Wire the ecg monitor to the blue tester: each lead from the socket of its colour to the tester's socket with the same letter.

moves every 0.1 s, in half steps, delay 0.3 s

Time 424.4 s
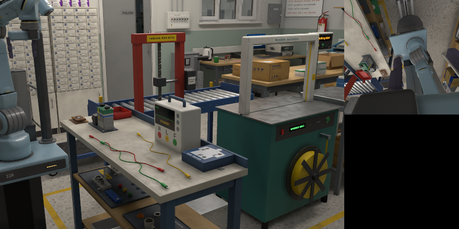C515 R369535600500600500417500445072e309510650

hold
B504500500
B514500500
B527500500
B539500500
B549500500
B557499500
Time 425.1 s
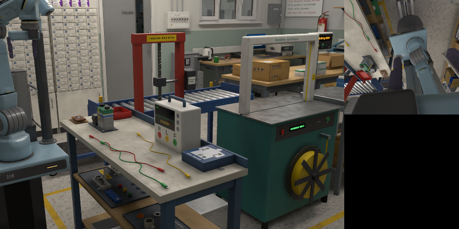C515 R371535598500600499417500445072e311510648

B560499500
B560500500
B554500500
B548500500
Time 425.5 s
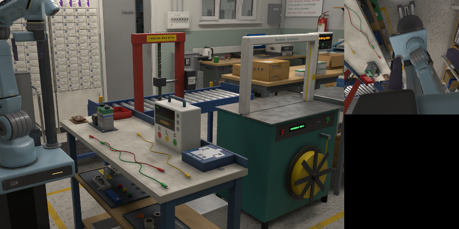C515 R382535582500600500417500445072e322510631

B538500500
B528500500
B515500500
hold
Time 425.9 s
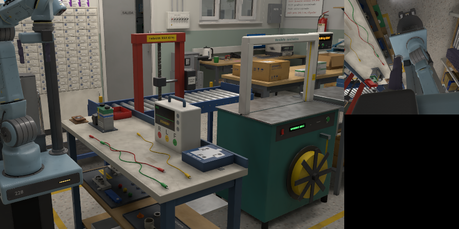C515 R397535559500600500417500445072e336510611

hold
hold
hold
hold
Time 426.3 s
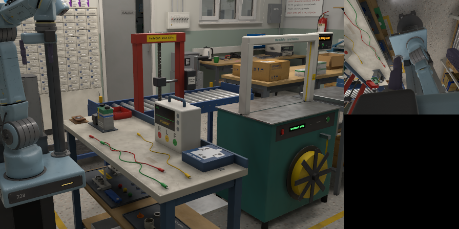C515 R400535555500600500417500445072e340510604

hold
R504510511502490498493
R507524525503478495486
R509538541505464493500
R514550554506452491488
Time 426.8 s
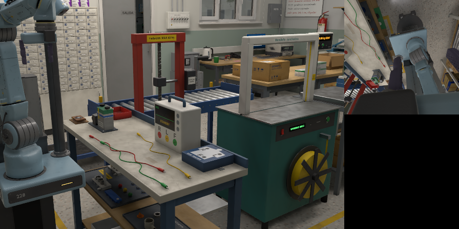C515 R400536555500600500417500444072e340510605

R518562566508442490500
R519568574508434488492
R522572577508432486500
R521572582510430486492
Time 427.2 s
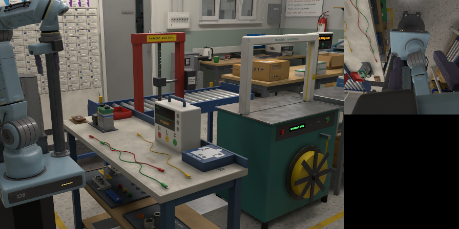C515 R403545565505600505439507421051e334511607

R520572580510430488500
R518570576510432488492
R518570576510432486500
R518572578510432486492
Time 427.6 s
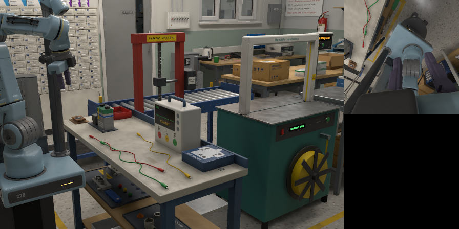C515 R407559580509599514481516403038e328512607

R520572578510432486500
R520574580510430486500
R518572578510430488500
R518572578510430488500
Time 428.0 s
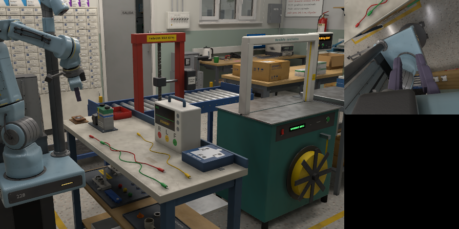C515 R412577600507596527539522411023e329511604

R518572576512430486500
R518572576512432486500
R518574578510430486500
R520574578510430486500
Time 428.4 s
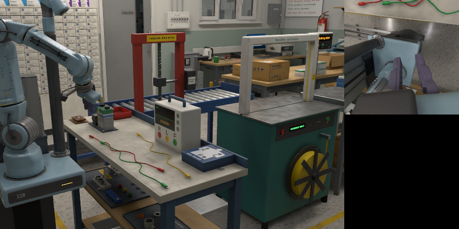C515 R416593617499593536581522446023e341510601

R518574576510430486500
R517574574510432486500
R515574571510432488500
R512576567510434488500
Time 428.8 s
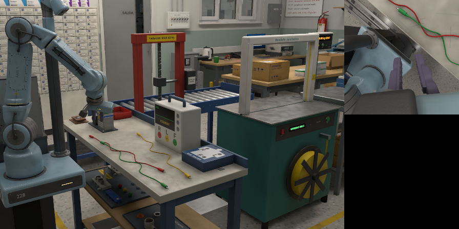C515 R420609634488591539599515496023e361510602

R506568556510444488500e585534531
R500556543508454490500
R497544529505470495500
R497532515502486498500
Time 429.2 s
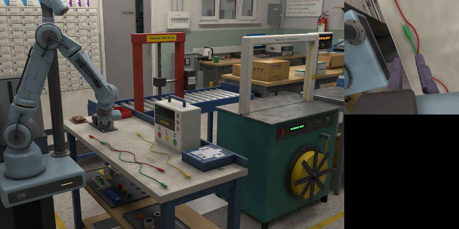C515 R422626649476590537589505545023e384516607

R497516507502494498500
hold
hold
R498506502
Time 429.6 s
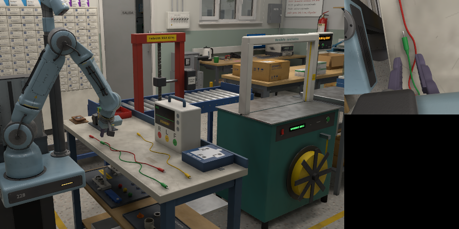C515 R422634654473590534579501562023e395521612

R495516507
R492524514
R491530516
R488532514498500500500
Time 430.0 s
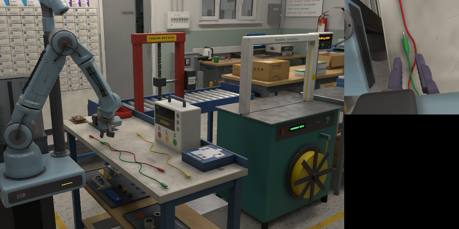C515 R421636655473590535578500562023e396522612

R490530512
R494522509
R495514505
R496506503
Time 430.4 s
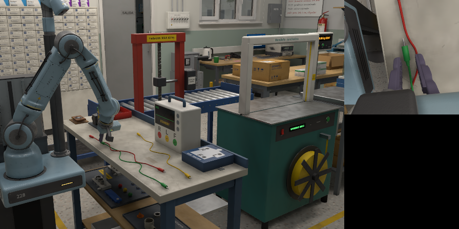C515 R419641657473590534578500562023e401525615

hold
hold
R500502500500500500477
hold
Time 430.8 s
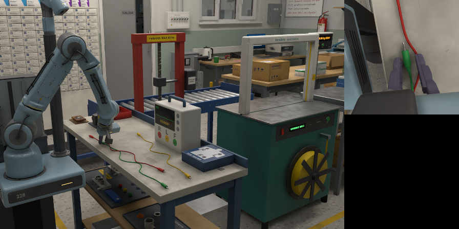C515 R418644659473590534578500562023e403526616

hold
hold
hold
hold
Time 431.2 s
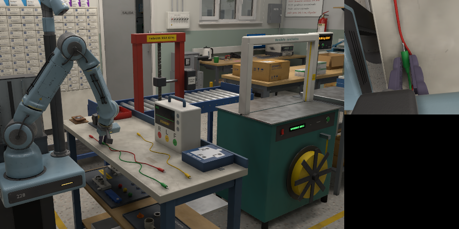C515 R418644659473590534578500562011e403526616

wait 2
R500486500500502502500
R500468500500506502500
R500444500500516500500
R502424500500526500500
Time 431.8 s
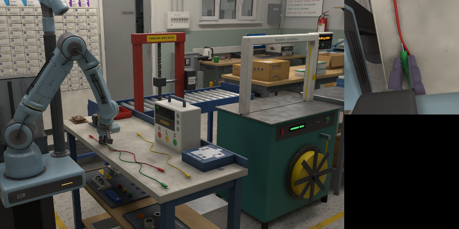C515 R418644659473590534578500562011e403526616

R506404499500536500500
R514390499500544500500
R530388495500548500500
R551394489500548500500
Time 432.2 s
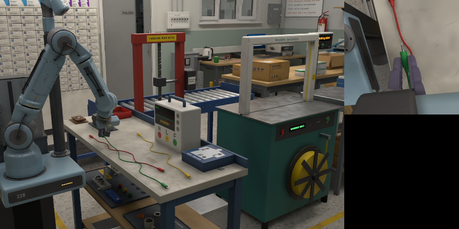C515 R418635659476590537583500555010e392520613

R577420478500548502500
R598448470500548502500
R613474463500548500500e533508504
R615494459500546500500e546514508
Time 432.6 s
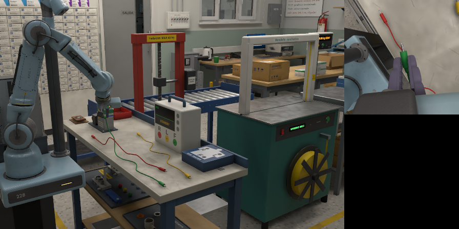C515 R423612658490590543597499524010e372512607

R615506453500548500500e556518506
R616514447500550500500
R610520446500548498500
R610530444500548498500
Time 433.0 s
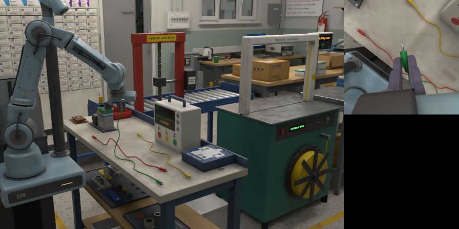C515 R448602650507590544599500484010e377514607

R604544445500548498500
R596558448500548500500
R580576459500548500500e571542520
R562590471500542498500e565544523
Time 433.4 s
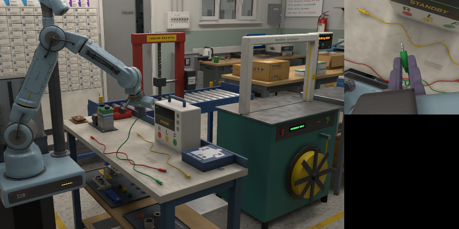C515 R473606637522590538586501449010e391519608

R538592485500530498500
R519582493500520500500
R506562499500510500500
R502540502
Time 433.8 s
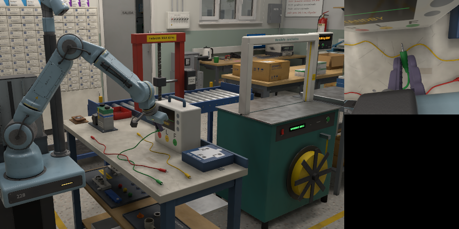C515 R490621628534590529563501423010e406528611

R500520502
hold
hold
R500500500500502500500
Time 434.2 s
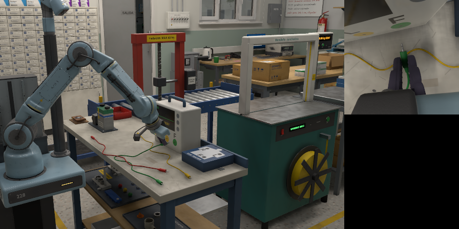C515 R493635627537589525556501417010e414534611

hold
hold
hold
hold
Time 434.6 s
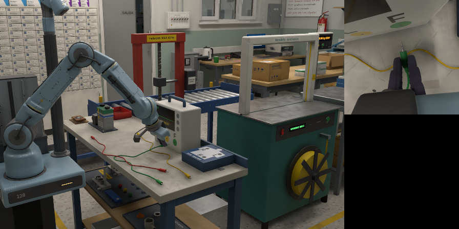C515 R493636627537589525555501417010e415534611

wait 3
R505500503
R511498504500498498500
R516496507
R520496509
R520498511
R518498509
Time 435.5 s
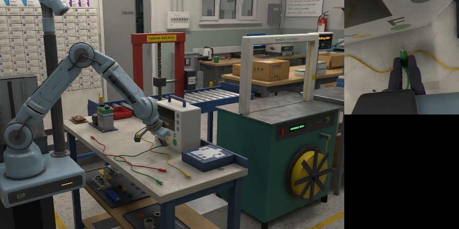C515 R494636628537589525556500417010e415534612

R514500508
R514500510500498498500
R514500510
R514500512
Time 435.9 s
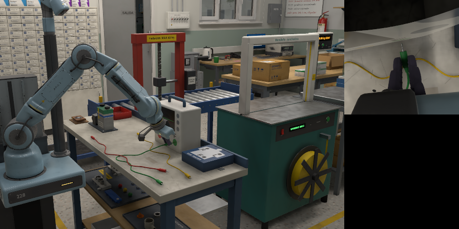C515 R498635630537589525556500417010e417536614

R515500514
R515500514
R517502515
R517502513
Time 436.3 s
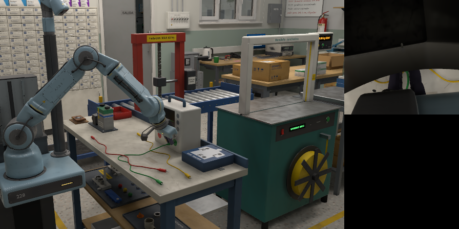C515 R501635631538589525556499417010e418538615

R514502512
hold
R512502512
hold
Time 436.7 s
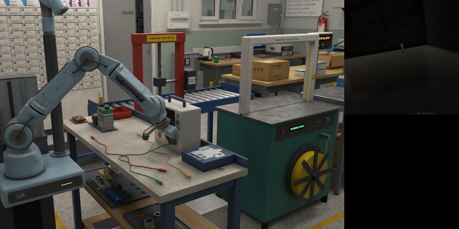C515 R502635632537590524556500417011e419539617

hold
R508502509
R503502506
R498502502
R496502501
hold
